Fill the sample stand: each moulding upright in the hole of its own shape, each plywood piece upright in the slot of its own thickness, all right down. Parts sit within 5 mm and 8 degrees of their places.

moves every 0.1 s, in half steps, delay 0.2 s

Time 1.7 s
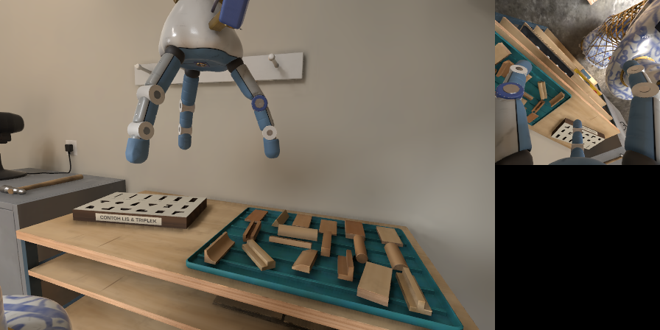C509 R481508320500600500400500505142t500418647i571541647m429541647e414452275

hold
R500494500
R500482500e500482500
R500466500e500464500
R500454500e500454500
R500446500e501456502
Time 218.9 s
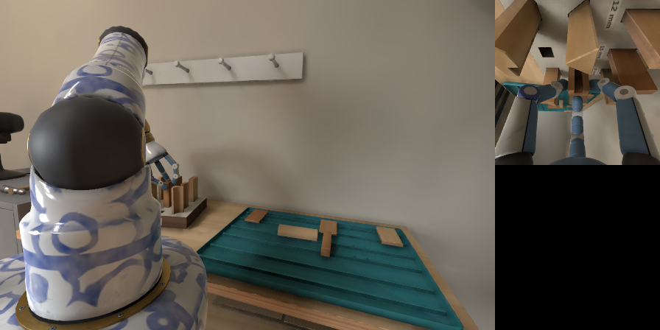C509 R431550453551586496552473581028t500476647i522515647m487508643e428464387

Ri501499500m494503502
Rt500499500m493504502
R500498500
R504478499m496503501
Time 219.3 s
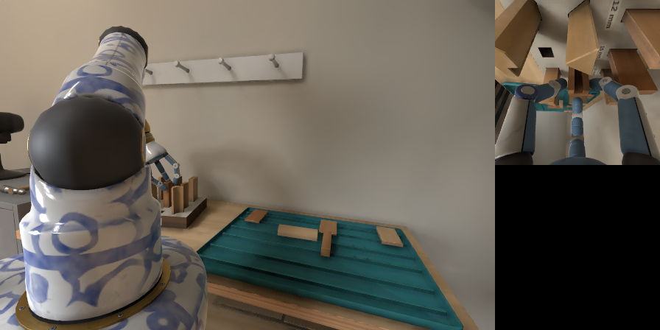C509 R431550453551586496552473581035t500473647i524515647m482510645e428464387

R507452497503502501500t500502500i499499500m500500501
R533430491512512502500t500505500i496497500m503499501
R565420485520524503500m503498501
R597440478527532504500t500505500i496497500m504498500
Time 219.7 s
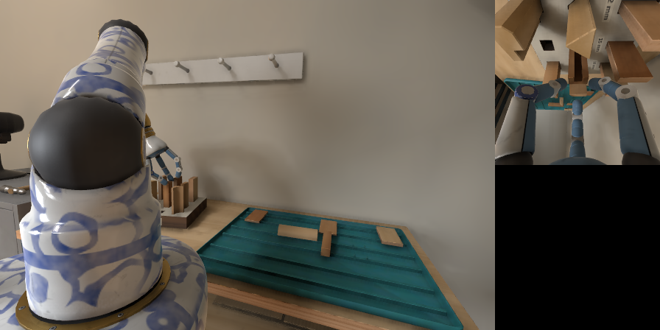C509 R432544452550586496554472579037t500473647i524514647m478513646e429461385

R617470475530538505500t500502500i498499500m501499500
R627492473533544506500t500504499i495497498m505497498
R629500472537548507500t500501500i499499500m501499500
R626502471539550510500t500502499i498499499m502499499
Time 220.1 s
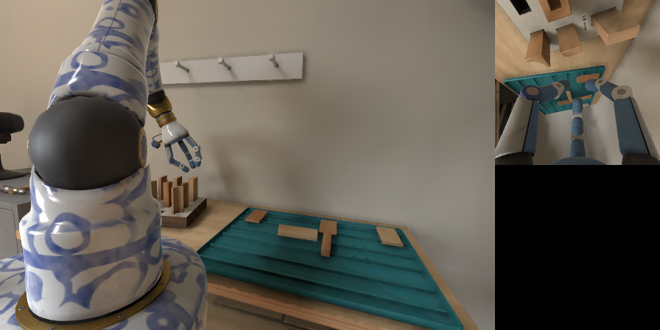C509 R453534448547588502572460557028t500479647i520511647m481511647e438447375

R624502472539552512500t500504498i495497498m505497498
R624502472540554514500t500499500i500501500m499500500
R621502473541554516500t500502500i497498499m503498499
R618502472541556516500t500504499i495497498m505497498
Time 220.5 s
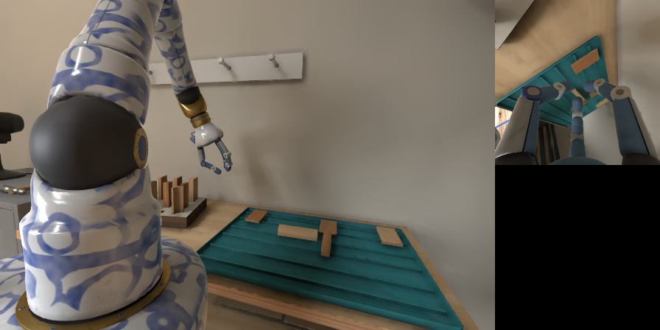C509 R480535442543590511589456513020t500482645i516509645m485509645e448438365

R616502473539556517500
R615502476538554519500t500498501i502501502m497502502
R613502476537554522500t500495502i505503503
R613504474536554525500
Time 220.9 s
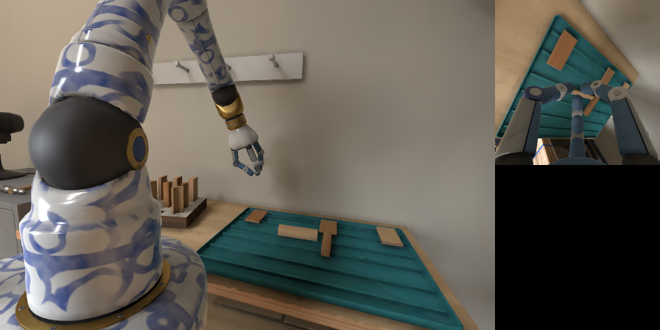C509 R508535436537590522588474459012t500485645i512507644m488507644e458435359

R613504474536556525500
R615502476534556525500
R617502475533554528500e579514481
R621502473533554530500e588518478
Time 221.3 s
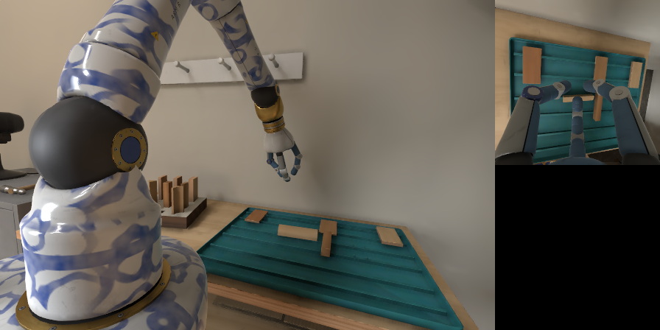C509 R529536431532590531568500427023t500480647i517510647m483510647e467435357

R624502472533554530500
R624504472532552530500
R625504474530550531500
R627504473527546530500
